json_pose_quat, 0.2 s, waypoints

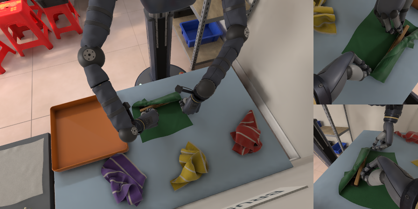R 453 -224 34, -61 -1 -79, -1 100 0, 0, tips 15 43 124, 24 50 125, 6 51 126, -10 41 61, -21 40 55. L 451 -44 28, -67 -1 -74, -69 37 62, 0, tips 14 -41 125, 24 -46 124, 7 -49 126, -10 -43 56, -22 -42 51. Base. Camera 829 -262 847, -44 10 -89, 28 96 -3
{"right": {"position": [0.453, -0.224, 0.034], "rotation": [0.323, 0.003, -0.946, 0.003], "gripper": 0.000, "thumb": [0.015, 0.043, 0.124], "index": [0.024, 0.050, 0.125], "middle": [0.006, 0.051, 0.126], "ring": [-0.010, 0.041, 0.061], "little": [-0.021, 0.040, 0.055]}, "left": {"position": [0.451, -0.044, 0.028], "rotation": [0.299, 0.525, -0.772, -0.200], "gripper": 0.000, "thumb": [0.014, -0.041, 0.125], "index": [0.024, -0.046, 0.124], "middle": [0.007, -0.049, 0.126], "ring": [-0.010, -0.043, 0.056], "little": [-0.022, -0.042, 0.051]}, "base": [0.000, 0.000, 0.000]}

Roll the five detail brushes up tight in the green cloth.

{"right": {"thumb": [0.016, 0.045, 0.123], "index": [0.023, 0.049, 0.125], "middle": [0.006, 0.049, 0.125], "little": [-0.021, 0.041, 0.055]}, "left": {"thumb": [0.016, -0.053, 0.120], "index": [0.022, -0.042, 0.123], "middle": [0.006, -0.041, 0.122]}}
